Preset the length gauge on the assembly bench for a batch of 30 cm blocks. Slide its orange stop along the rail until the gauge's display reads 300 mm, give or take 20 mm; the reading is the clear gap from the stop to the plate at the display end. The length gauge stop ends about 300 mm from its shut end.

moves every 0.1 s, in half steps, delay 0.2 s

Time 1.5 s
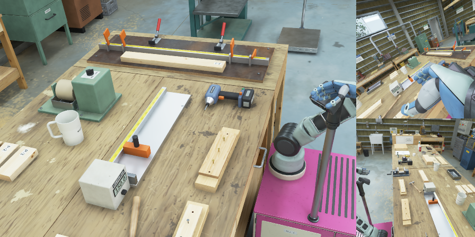C537 R598669500415539466464503593060t513503605i518576606m503576605r490576602l477577591e670719569

R444474587491484492500
R433492584491486492500e487468600
R425504578492488491500e485474594
R421514573491490490500e484480576
R420520566491492490500e484486560
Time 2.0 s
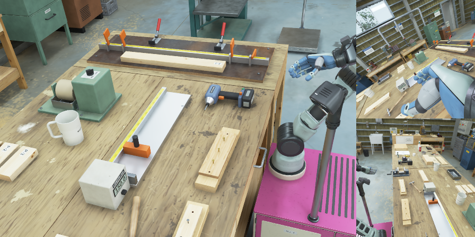C537 R582663523424541449450513586060t513503605i518576606m503576605r490576602l477577591e667710596

R417524563492494488500e482486549
R415528557494496487500e477486537
R415530555494498487500e473486527
R412534555492502485500e469486520
R415536549494504484500e465486512
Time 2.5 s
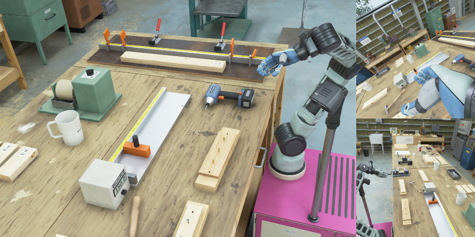C537 R559670540432545442448526581060t513503605i518576606m503576605r490576602l477577591e661706608

R412538546496506487500e464486505
R412542546499506490500e466486501
R415542543499506493500e467488500
R413544543500508494500
R413546540503510495500
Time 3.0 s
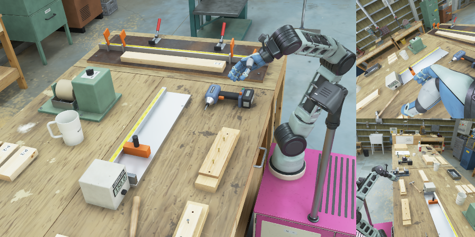C537 R534681553435551443455534582060t513503605i518576606m503576605r490576602l477577591e652702610

R414548539503512495500
R414550536505516493500
R417548534505518493500
R416552535505520490500
R416554535505522488500
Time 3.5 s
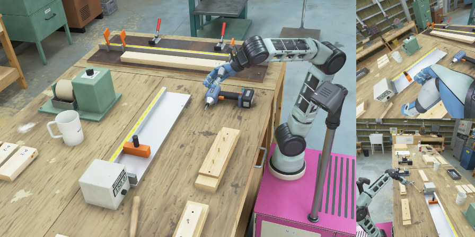C537 R510695564432557454468534588060t513503605i518576606m503576605r490576602l477577591e638698606

R418554531505522488500
R416556529505524488500
R418558528506526486500
R419560527506526486500
R418562528506528486500
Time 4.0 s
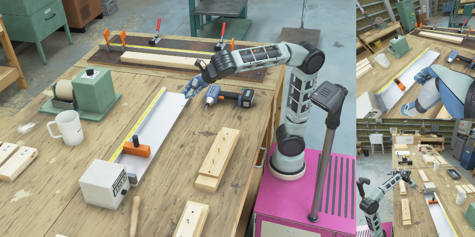C537 R486711573432567472493532594060t513503605i518576606m503576605r490576602l477577591e613696605

R421564525506528486500
R422566521506526486500
R424568520505522488500
R427570520503520489500
R428572519505518490500
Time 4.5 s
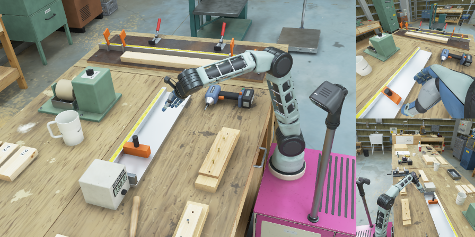C537 R463730581437577493520526594060t513503605i518576606m503576605r490576602l477577591e581700607

R433568515505512493500
R440564511502508496500
R450558510500506497500
R460550509501504499500
R469540504
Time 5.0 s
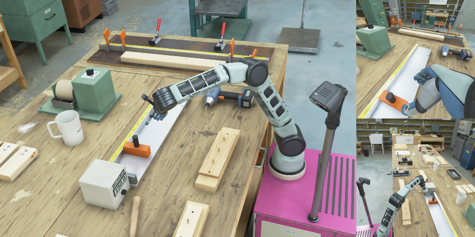C537 R444750585442582502533521592060t513503605i518576606m503576605r490576602l477577591e559709606

R477530502500502500500
R486520502
R493512501
R497504500
hold
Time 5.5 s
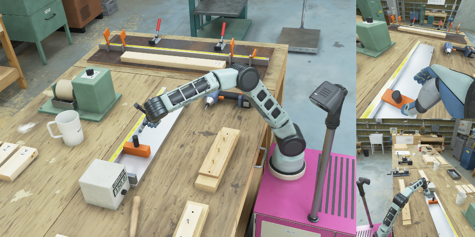C537 R439757586443582503534521591060t513503605i518576606m503576605r490576602l477577591e552713605

hold
R503498500
hold
hold
R504496499
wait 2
Rm500499500l500499500
